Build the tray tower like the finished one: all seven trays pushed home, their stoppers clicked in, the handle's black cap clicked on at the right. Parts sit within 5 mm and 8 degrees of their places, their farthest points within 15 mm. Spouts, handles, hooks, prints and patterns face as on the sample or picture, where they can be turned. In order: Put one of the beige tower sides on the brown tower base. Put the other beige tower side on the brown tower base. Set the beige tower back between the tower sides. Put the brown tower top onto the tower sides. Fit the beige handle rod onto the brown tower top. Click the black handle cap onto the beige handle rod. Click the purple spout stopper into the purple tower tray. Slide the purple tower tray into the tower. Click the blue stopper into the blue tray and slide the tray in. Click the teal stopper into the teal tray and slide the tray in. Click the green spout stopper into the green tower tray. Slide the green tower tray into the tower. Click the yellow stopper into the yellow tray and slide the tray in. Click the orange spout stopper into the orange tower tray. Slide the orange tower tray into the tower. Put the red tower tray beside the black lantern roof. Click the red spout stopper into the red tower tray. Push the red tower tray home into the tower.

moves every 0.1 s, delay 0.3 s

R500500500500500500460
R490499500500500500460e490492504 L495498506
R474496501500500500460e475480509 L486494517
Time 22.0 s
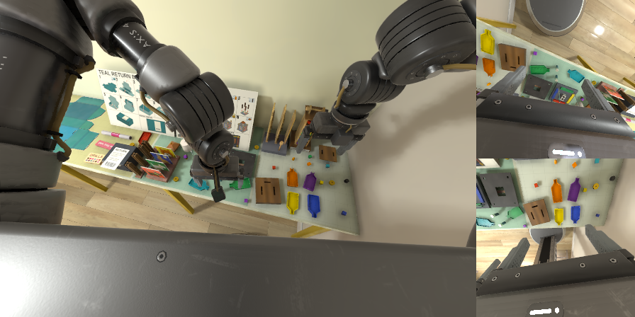C557 R561596323500600500600500495110e620519313 L488613304500600500400500505110e445511334

R459494502500500500460e460469511 L477491527
R450493503500500500460e450463509 L471489534
R447492503500500500460e446465507 L469488536
R448492502e447476508 L471487536
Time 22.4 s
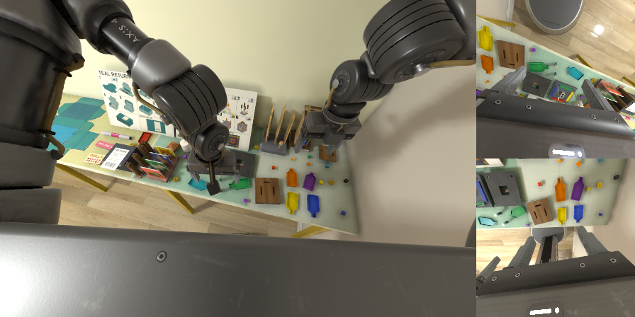C557 R554595323500600500600500495076e614515315 L483611309500600500400500505110e439511334

R454494501e453488508 L473487536
R462495501 L474487537
R475496501 L478490529
R488498501 L486494518
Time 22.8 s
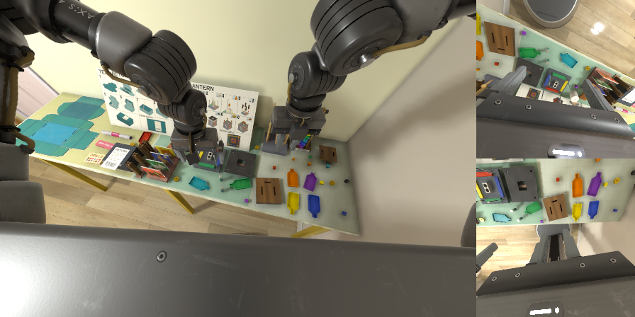C557 R533592324501600500600499495029e593501319 L472606324500600500400500505110e420509332

L493497510
L496497507e499492496
L499499505500501500500e513471489
L498499505e533444476
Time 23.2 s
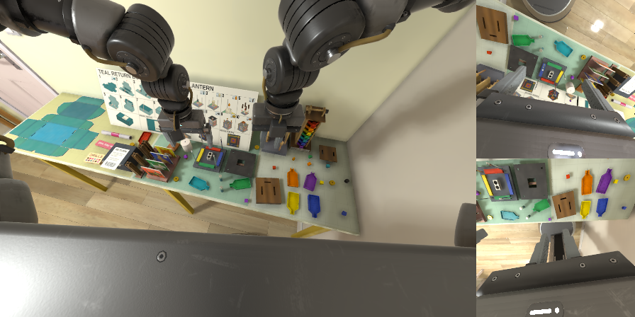C557 R524591325500600500600500495029e582500321 L464603334500600500400500505110e409508328

L494496506501499500500e533448474
Le517473484
hold
L498501501
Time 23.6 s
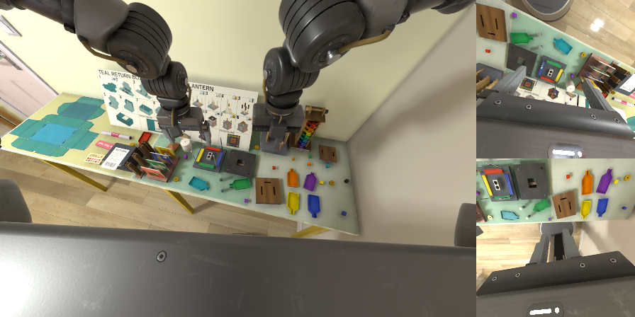C557 R524591325500600500600500495029e582500321 L462602337500600500400500506110e414496323

L498501501
hold
B499500500
B490500500
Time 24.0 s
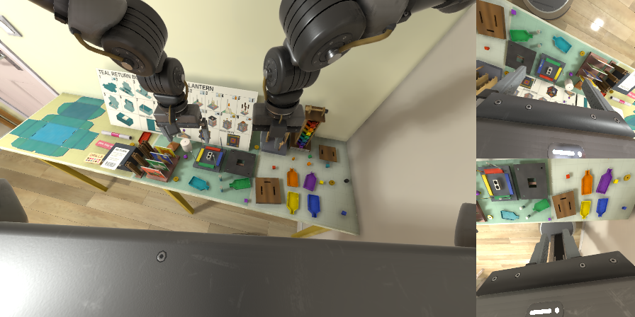C557 R524591325500600500600500495029e582500321 L461601338500600500400500505110e418489319

B475500500
B461500500
B451500500
B447500499
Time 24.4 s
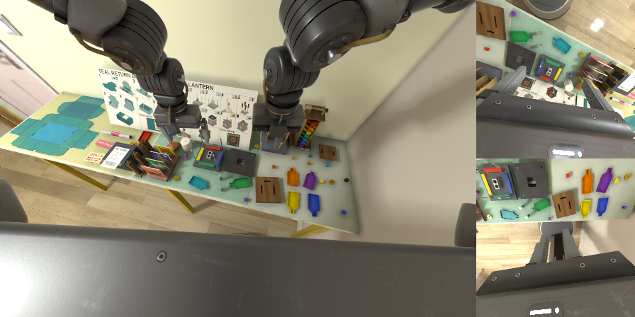C557 R523591324500600499600500495029e582500321 L461602337500600500400500505110e418489318

B449500499
B456500499
B468500500
B484500500
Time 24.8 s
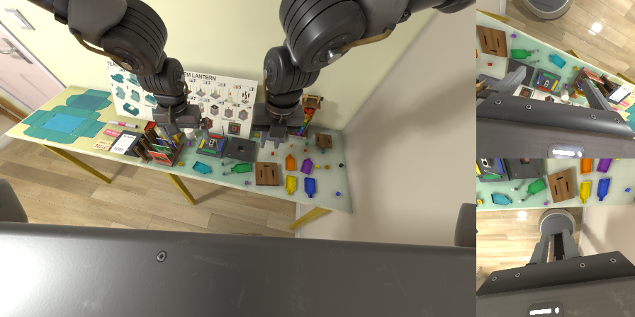C557 R524590325500600500600500495029e582500325 L461601338500600501400500505110e418489323

B497500505
B501500515
B501500528
B500500541
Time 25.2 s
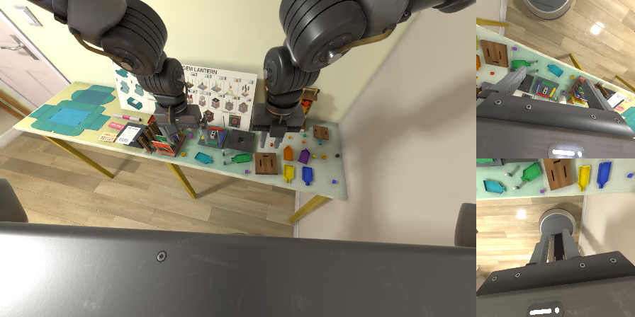C557 R524591325500600500600500495029e582500322 L461601338500600501400500505110e418489320

R497498497 L497498497500500500500 B500500553
L497499497 B500500562
R498500500 L498500499 B500500568
B500500572
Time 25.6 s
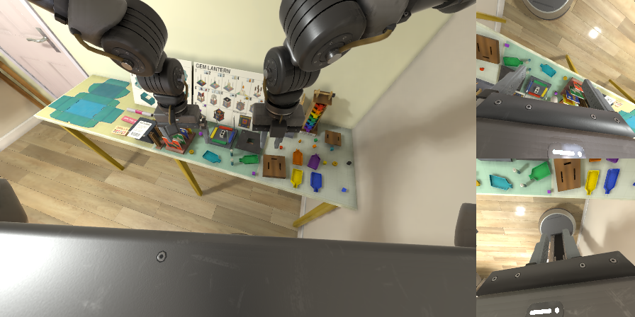C557 R523591325500600500600500495029e583500319 L461601338500600500400500505110e419489320

B500500575
B500500573
R499499498 B500500570
B500500565
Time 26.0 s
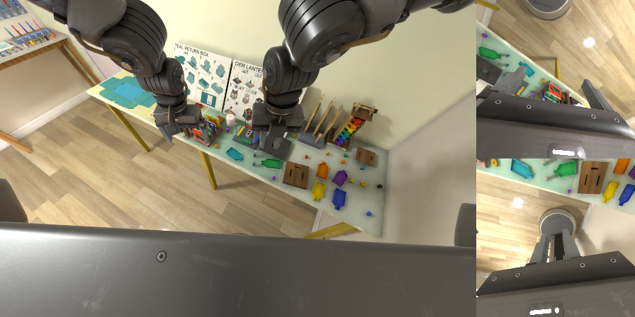C557 R523591325500600500600500495029e584500318 L461601337500600500400500505110e420489321

B500500559
B500500549
R502500500 B500500537
L502500500 B500500524
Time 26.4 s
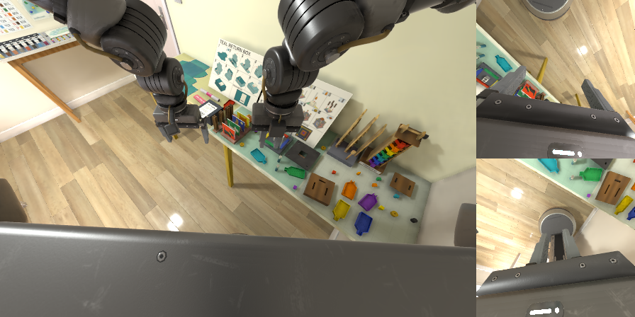C557 R523591325500600500600500495029e584500319 L461601338500600500400500505110e420489321

R502500499 B500500511
L503499500 B504500503
R502500500 B513500499
B525500499
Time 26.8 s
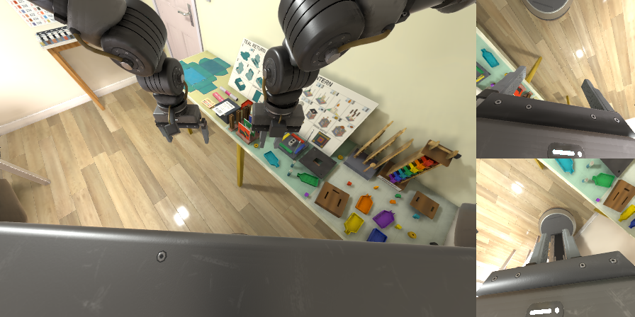C557 R523591325500600500600500495029e582500321 L461601338500600500400500505110e419489319

B535500499
L499503506 B544500500
B552500500
B559500500
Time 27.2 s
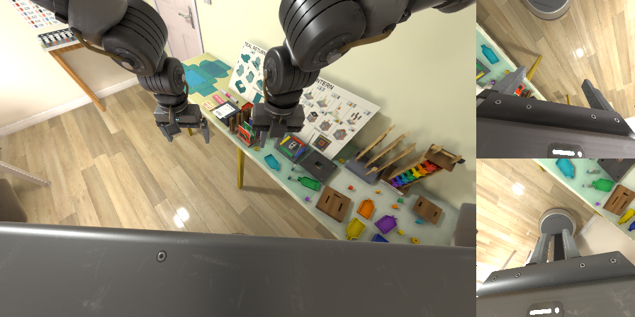C557 R523590325500600500600500495029e582500322 L461601338500600500400500505110e418489320

B563500499
B566500499
B566500499
B565500500
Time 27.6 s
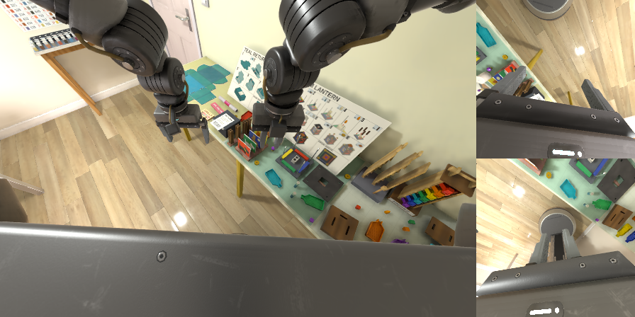C557 R524591325500600500600500495029e582500322 L461601338500600500400500505110e418489320

B562500500
B556500500
B550500500
B542500500
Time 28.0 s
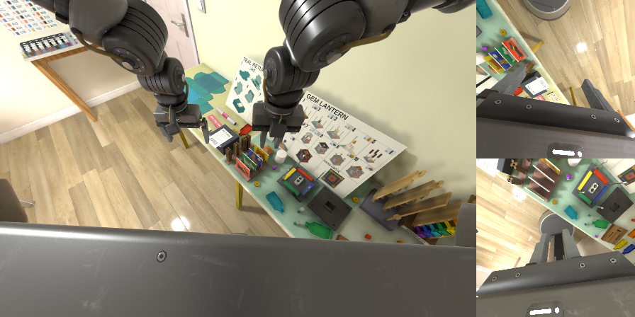C557 R524591325500600500600500495029e582500320 L461602338500600500400500505110e418489318

B532500500
B522500500
B510500500
B502500497
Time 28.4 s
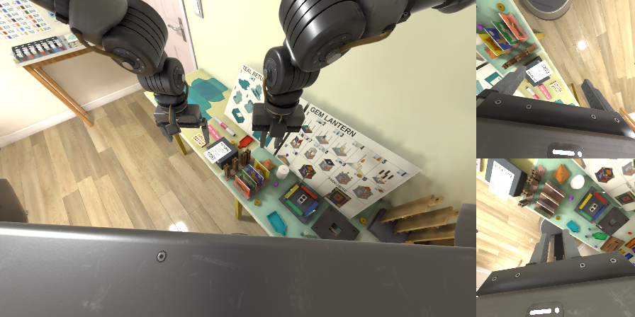C557 R523591325500600500600500495029e582500318 L461602338500600500400500505110e418489316

B499500490
B499500480
B500500470
R503501502 B500500462
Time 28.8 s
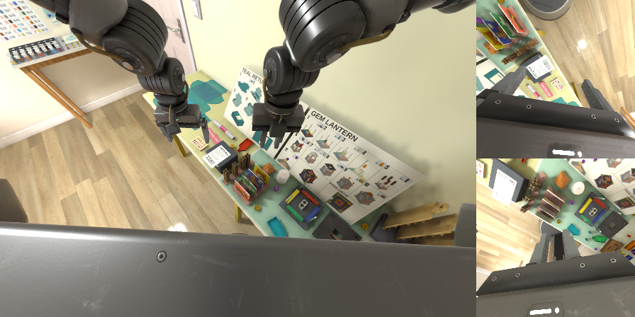C557 R524591325500600500600500495029e582500321 L461601338500600500400500505110e418489318

B500500454
L502500499 B499500447
B499500440
L501499498 B499500434
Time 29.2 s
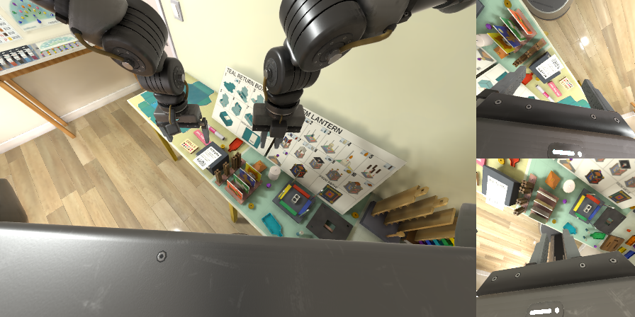C557 R524591324500600500600500495029e582500320 L461602338500600500400500505110e418489318

R501500500 L501499500500501500500 B499500429
B499500425
B499500421
B499500421
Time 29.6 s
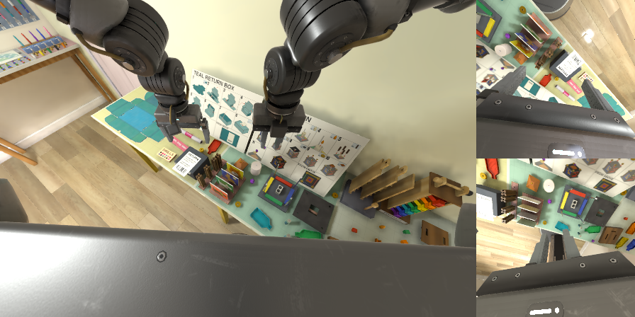C557 R524591325500600500600500495029e580500323 L462601338500600500400500505110e416489317

B499500420
B499500420
B499500421
B499500423
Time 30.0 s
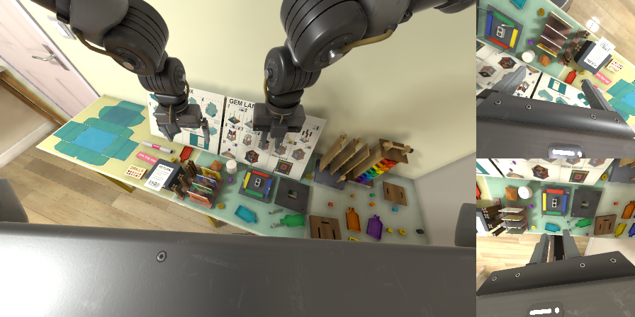C557 R524591325500600500600500495029e579500323 L462601338500600500400500506110e415489316

L500500500 B500500427
B500500431
B499500436
B499500443
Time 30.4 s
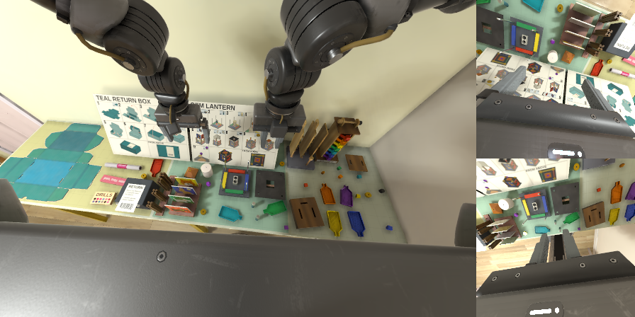C557 R524591325500600500600500495029e579500323 L462601338500600500400500506110e416489316

B499500450
B499500458
L498500500 B500500466
R499500500 B500500475
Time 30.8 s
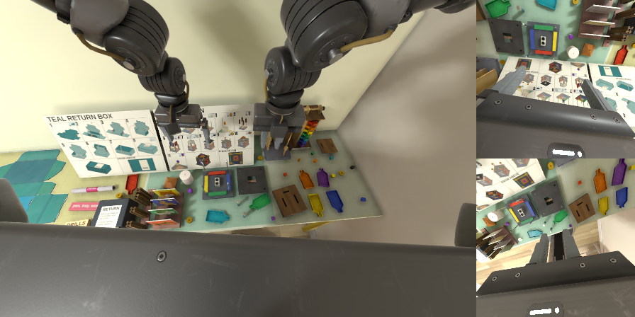C557 R524591325500600500600500495029e580500322 L461601338500600500400500506110e416489317

B500500483
R498500500 L498500499500499500500
hold
hold
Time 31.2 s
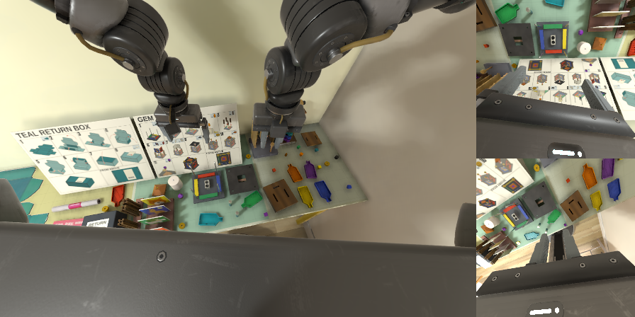C557 R524591325500600500600500495029e581500321 L461601338500600500400500506110e417489318

L500500500
hold
hold
R500502507501511500500
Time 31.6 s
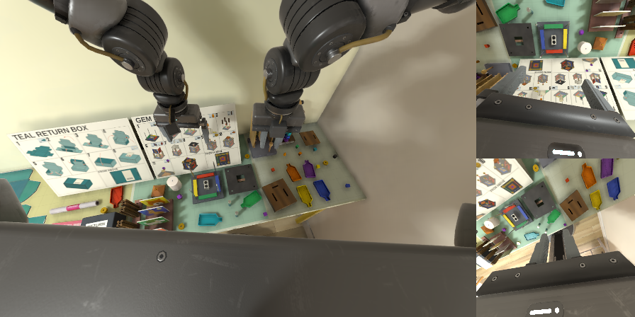C557 R524591325500600500600500495029e582500321 L461601338500600500400500505110e418489319

R499504513501523500500
R498505517502531501500 L499500500
R498505518502535501500
R499505518502536502500
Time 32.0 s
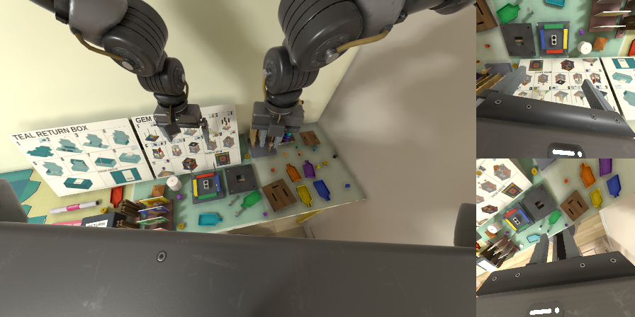C557 R523591327500600501599500485029e581500321 L461601338500600500400500505110e418489319

R500505517502536502500
R500504515502536502500
R499503515502537502500
R498504514502537503500e498503502
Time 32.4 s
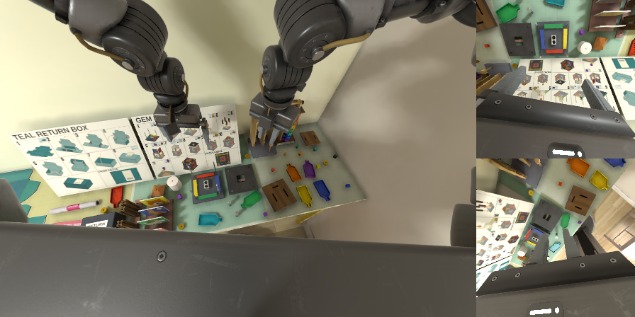C557 R523594334499600503579503439029e581504323 L461601338500600500400500505110e418489319

R499504514502536503500e496495498
R499503514502536503500e496495498
R499503513502536503500
R499504513502536504500
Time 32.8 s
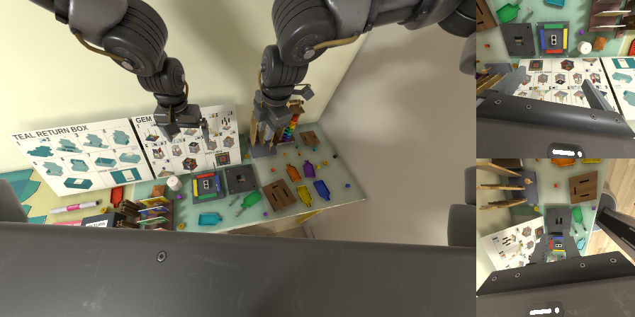C557 R522596340498600507536507407029e581507325 L461601338500600500400500505110e418489319

R500504513502536504500
R500503513502536505500
R499503512501536505500
R499504511501536505500e499506503
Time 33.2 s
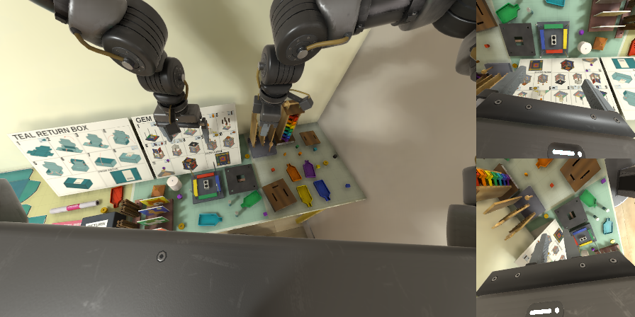C557 R522597347498599511477510403029e580508326 L461601338500600500400500505110e418489319

R499503512502536505500e496496499
R499503512502536505500e497497499
R499503512501536506500e499504502
R499504512501536507500e501509504
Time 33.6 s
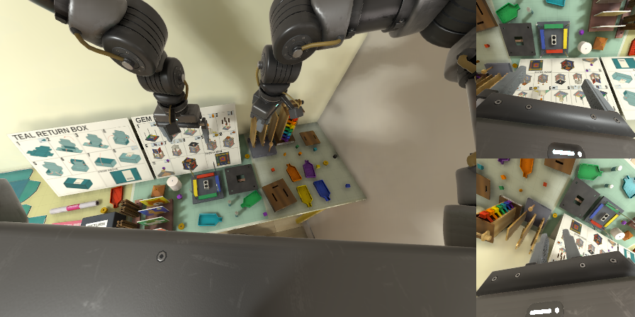C557 R522599352497599514430508429029e580510327 L461601338500600500400500505110e418489319

R500503512501536507500
R500503512501536507500
R500503512501535507500
R499503511501535507500e497500500
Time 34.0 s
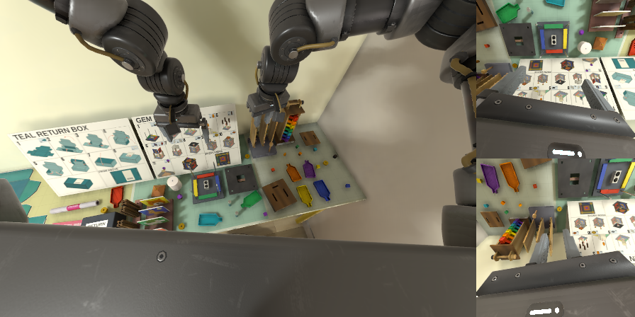C557 R521600357496598517405502468029e579512327 L461601338500600500400500505110e418489319

R499503511501536507500e496497499
R499502512501536508500e498502501
R499504512500536509500
R499504512500535509500
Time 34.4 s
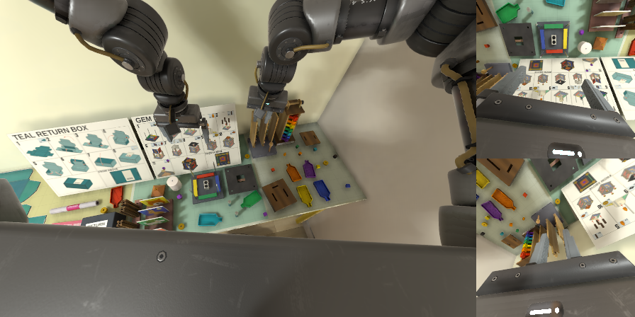C557 R521601362496598521404490526029e579514328 L461601338500600500400500505110e418489319

R500504512501535509500
R499503512501535509500
R499503512501535509500e497501501
R499503512500535510500e496498500
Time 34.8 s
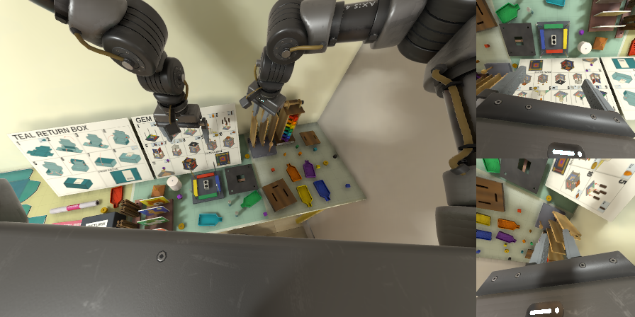C557 R521603367495597524432479570029e579519330 L461601338500600500400500505110e418489319

R499503512500534510500
R499504513500535511500
R499504514500535511500
R500504514500535511500
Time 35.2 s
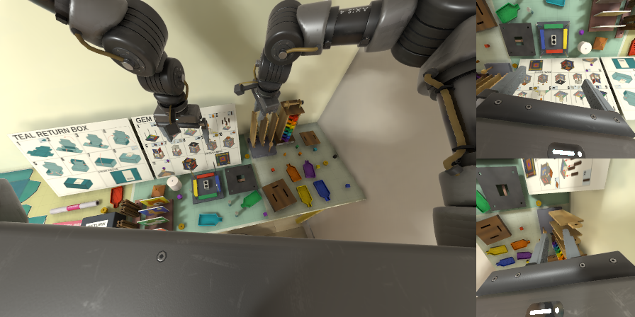C557 R521604372494596527472473592029e578520330 L461601338500600500400500505110e418489319

R499504513500534511500
R499503514500534511500
R499503515500535512500
R499504515500534512500e498510502
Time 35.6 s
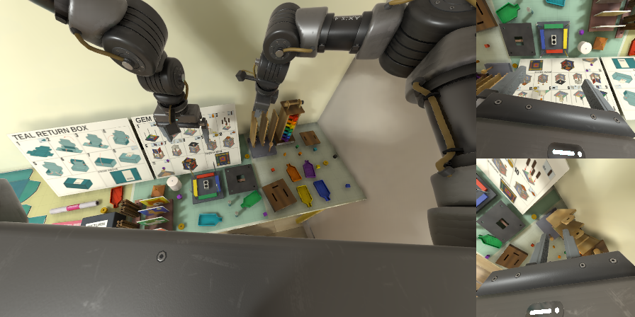C557 R520606379493595530532474591029e578527332 L461601338500600500400500505110e418489319

R499505516500534512500e496510502
R499505517500534513500e495512503
R499505518500533513500
R499504517500529511500
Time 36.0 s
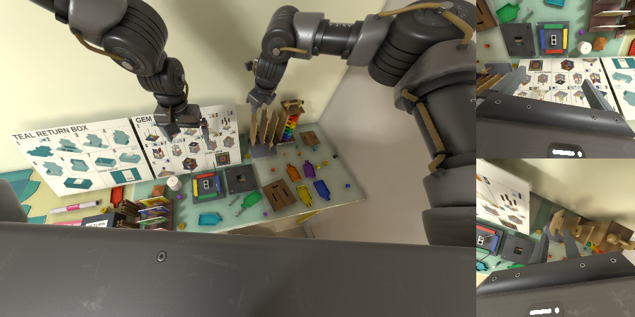C557 R520608385493594533576484563029e576532333 L461601338500600500400500505110e418489319

R499504514500524509500
R499502508500514506500
R500501503
hold
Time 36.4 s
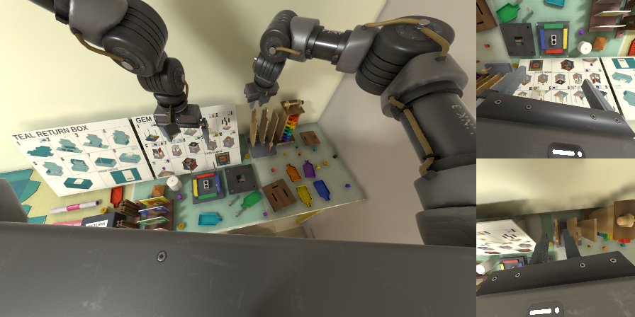C557 R519610392492593536596497529029e574536334 L461601338500600500400500505110e418489319

hold
hold
hold
R500509499
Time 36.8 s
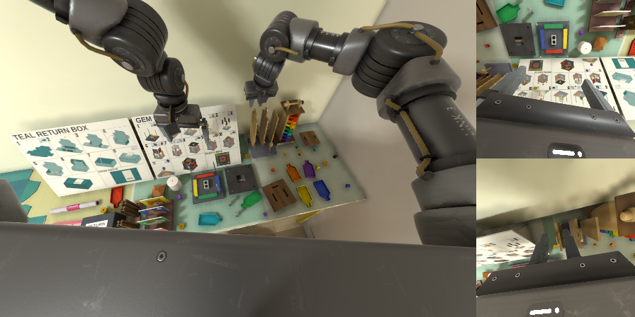C557 R519610393492593536598500521029e574538335 L461601338500600500400500505110e418489319

R501519499
R501526499
R501527499
R500525500
R500522500
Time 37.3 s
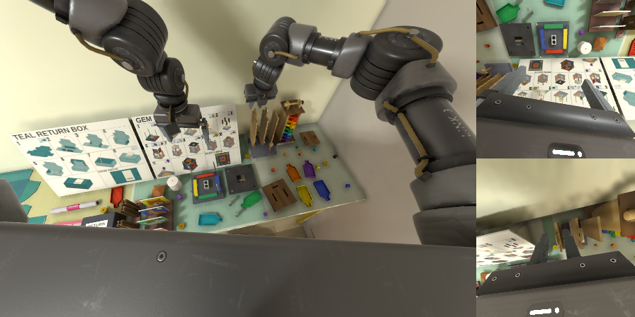C557 R519614393492593536598500521029e574540335 L461601338500600500400500505110e418489319

R499518499
R500513499e501506500
Re500501500
R500502500
